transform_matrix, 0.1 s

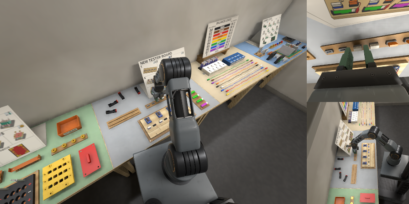R 539 -77 44, 1 0 -100, 21 -98 0, 31. Base. Head -19 53. Camera 10 142 746, 57 -20 -80, -32 -95 0
matrix: 0.977 0.212 0.006 0.539 0.212 -0.977 0.004 -0.077 0.006 -0.002 -1.000 0.044; gripper: 0.031
base: 0.000 0.000 0.000
head: -0.329 0.921

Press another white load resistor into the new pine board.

matrix: 0.977 0.212 0.006 0.539 0.212 -0.977 0.004 -0.076 0.007 -0.002 -1.000 0.035
